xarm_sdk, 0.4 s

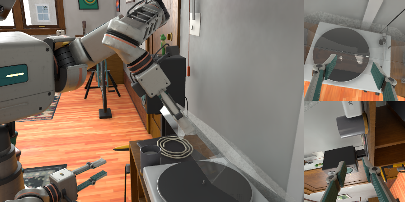R 281 262 66, -1 100 1, 0 1 -100, 38. L 604 301 325, 33 45 -83, 81 -59 0, 79. Camera 1008 -253 601, -65 70 -31, 74 68 -1
right.set_servo_cartesian([280.7, 261.9, 65.9, -89.7, 0.0, 0.5])
right.set_gripper_position(224)
left.set_servo_cartesian([603.8, 301.2, 325.3, -179.8, -34.0, 53.6])
left.set_gripper_position(468)

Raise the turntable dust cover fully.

right.set_servo_cartesian([280.9, 262.2, 65.9, -89.7, 0.0, 0.5])
left.set_servo_cartesian([651.0, 367.3, 387.1, -180.0, -30.7, 54.2])
left.set_gripper_position(410)
